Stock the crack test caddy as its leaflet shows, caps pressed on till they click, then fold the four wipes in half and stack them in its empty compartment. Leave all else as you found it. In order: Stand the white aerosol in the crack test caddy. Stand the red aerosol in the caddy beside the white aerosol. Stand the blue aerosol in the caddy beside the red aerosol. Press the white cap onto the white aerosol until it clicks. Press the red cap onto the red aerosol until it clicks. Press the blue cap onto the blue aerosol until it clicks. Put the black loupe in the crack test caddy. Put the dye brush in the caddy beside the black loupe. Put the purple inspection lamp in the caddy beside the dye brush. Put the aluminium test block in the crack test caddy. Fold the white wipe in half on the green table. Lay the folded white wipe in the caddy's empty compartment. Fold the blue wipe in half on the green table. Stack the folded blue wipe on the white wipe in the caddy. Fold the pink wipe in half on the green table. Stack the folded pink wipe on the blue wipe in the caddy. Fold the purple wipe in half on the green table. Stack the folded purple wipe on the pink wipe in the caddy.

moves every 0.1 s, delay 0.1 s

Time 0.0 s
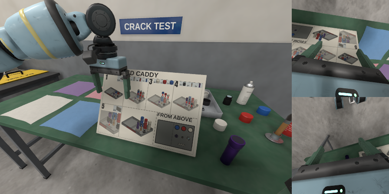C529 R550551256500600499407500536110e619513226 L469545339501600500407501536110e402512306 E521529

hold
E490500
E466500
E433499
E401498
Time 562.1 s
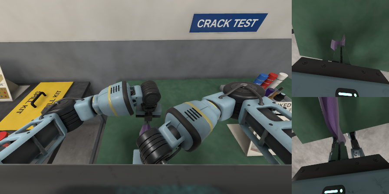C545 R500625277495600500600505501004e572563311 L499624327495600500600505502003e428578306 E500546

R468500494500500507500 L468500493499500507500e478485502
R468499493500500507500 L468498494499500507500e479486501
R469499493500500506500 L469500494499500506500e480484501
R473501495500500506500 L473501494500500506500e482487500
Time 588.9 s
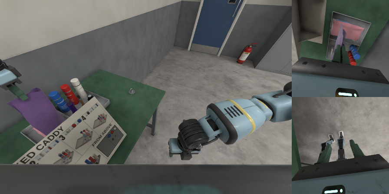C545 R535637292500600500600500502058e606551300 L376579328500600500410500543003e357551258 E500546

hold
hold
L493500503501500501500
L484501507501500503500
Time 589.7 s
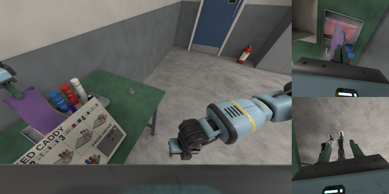C545 R535637292500600500600500501058e606551300 L365580333494600503410493543003e357551259 E500546

L457502519504500508500
L457502518504500508500
L460502517504500508500
L465503516503501507500
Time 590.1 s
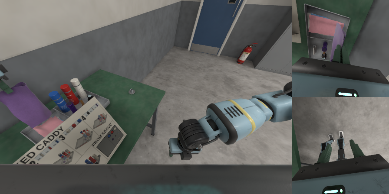C545 R535637292500600500600500501058e606551300 L347581341483598508412482543003e359551263 E500546

L470504514503501506500
L474505513503500505500
L475507512502500505500
L477508511502500505500
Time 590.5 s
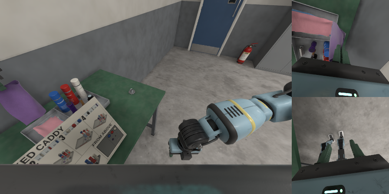C545 R535637292500600500600500501058e606551300 L334582347475596512414472542003e361551267 E500546

L480510510502500504500
L484512508502500503500
L490515505
L495517502501500501500
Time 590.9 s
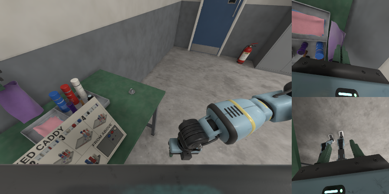C545 R535637292500600500600500501058e606551300 L325587351470594515415467542003e363552271 E500546

L498518501
L499517501
L499516500
L500513500
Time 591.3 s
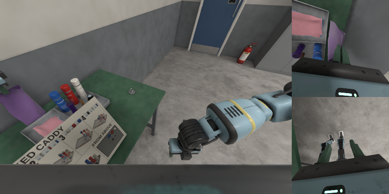C545 R535637292500600500600500501058e606551300 L323594352469594515416466541003e363555271 E500546

L500508500
hold
L500500500
hold
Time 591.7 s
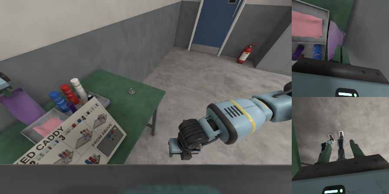C545 R535637292500600500600500501058e606551300 L323598352469594515416466541003e363556271 E500546

hold
hold
hold
hold
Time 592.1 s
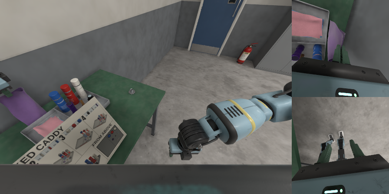C545 R535637292500600500600500501058e606551300 L323598352469594515416466541003e363556271 E500546

hold
hold
hold
hold
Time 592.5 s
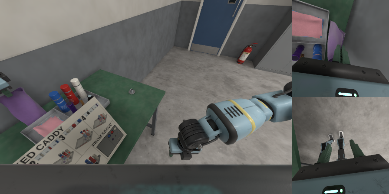C545 R535637292500600500600500501058e606551300 L323598352469594515416466541003e363556271 E500546

hold
hold
hold
hold
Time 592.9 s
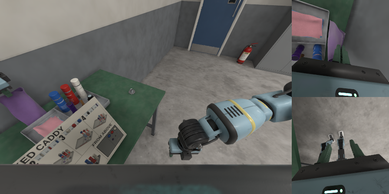C545 R535637292500600500600500501058e606551300 L323598352469594515416466541003e363556271 E500546

hold
hold
hold
hold
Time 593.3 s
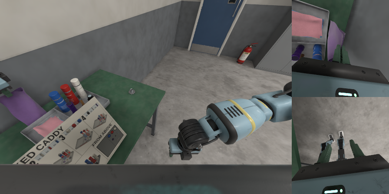C545 R535637292500600500600500501058e606551300 L323598352469594515416466541003e363556271 E500546

hold
hold
hold
hold
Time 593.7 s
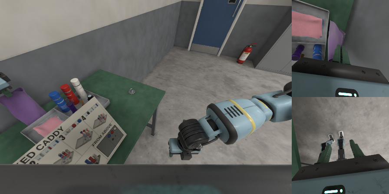C545 R535637292500600500600500501058e606551300 L323598352469594515416466541003e363556271 E500546

hold
hold
hold
hold
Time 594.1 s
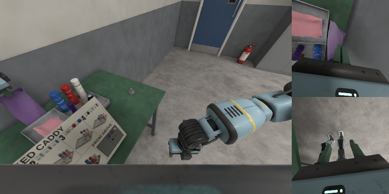C545 R535637292500600500600500501058e606551300 L323598352469594515416466541003e363556271 E500546

hold
hold
hold
hold
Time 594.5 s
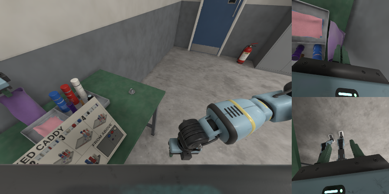C545 R535637292500600500600500501058e606551300 L323598352469594515416466541003e363556271 E500546

hold
L505504497e496498494
L512510494499500499500
L517514490
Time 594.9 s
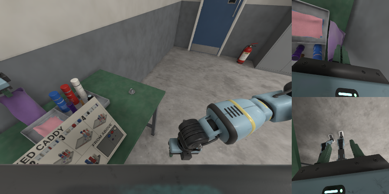C545 R535637292500600500600500501058e606551300 L324599352469594515416466541003e363556270 E500546

L521517488499500498500
L523518487
L523519487499500498500
L524520487499500498500
